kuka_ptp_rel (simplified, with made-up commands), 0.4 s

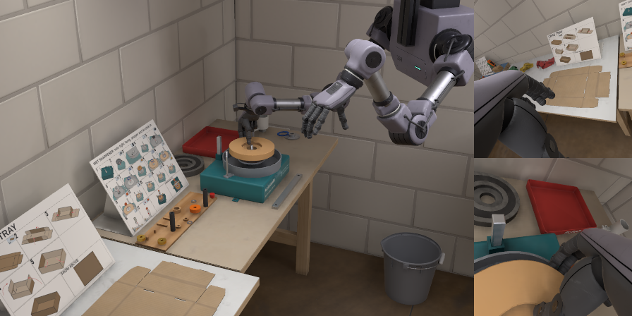R joints 31 3 65 -21 -94 86, 568 -362 161, 1 24 -97, 2 -97 -24, 45, tips 16 14 125, 23 74 125, 5 73 125, -12 43 56, -28 40 51. L joints 54 27 96 28 -112 3, 592 425 527, 0 0 -100, -100 0 0, 96, tips 15 12 123, 26 -105 124, 5 -106 125, -16 -106 122, -40 -102 103. Torso joints 663. Base. Camera 1286 1890 1202, -26 -86 -43, -96 29 -1

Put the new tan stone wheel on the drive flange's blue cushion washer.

R: PTP_REL {A1 0.01, A2 0.08, A3 -1.68, A4 0.65, A5 1.49, A6 0.45}
R: GRIP(29.7)
R: SET_thumb({thumb_x -1.2, thumb_y 0.3, thumb_z 0.2})
